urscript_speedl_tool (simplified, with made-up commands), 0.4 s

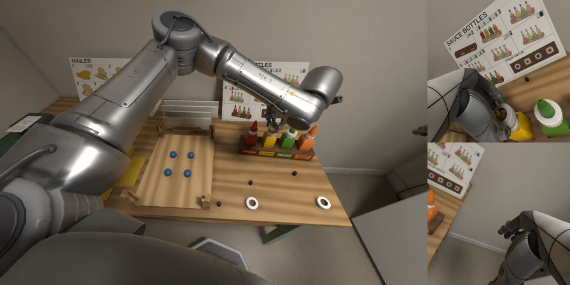R 571 284 233, 0 100 0, 33 0 94, 104, tips 9 -10 133, 25 112 135, 6 113 135, -11 113 131. L 238 373 426, 0 100 0, 20 0 -98, 33, tips 14 -22 134, 26 -72 135, 6 -71 135, -11 -47 60. Base. Camera 531, 0 75 66, 100 0 0

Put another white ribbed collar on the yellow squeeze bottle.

right: speedl(in_tool([0.000, 0.000, 0.000, 0.00, 0.00, 0.00]), a=5)
right: rq_move(0)
right: set_thumb([0.000, 0.000, 0.000])
right: set_index([0.000, 0.000, 0.000])
right: set_middle([0.000, 0.000, 0.000])
right: set_ring([0.000, 0.000, 0.000])
left: speedl(in_tool([-0.002, 0.001, 0.013, 0.00, 0.00, 0.00]), a=5)
left: rq_move(210)
left: set_thumb([0.000, -0.002, 0.002])
left: set_index([0.000, 0.000, 0.000])
left: set_middle([0.000, 0.000, 0.000])
left: set_ring([0.000, 0.000, 0.000])
set_base([0.000, 0.000, 0.000])
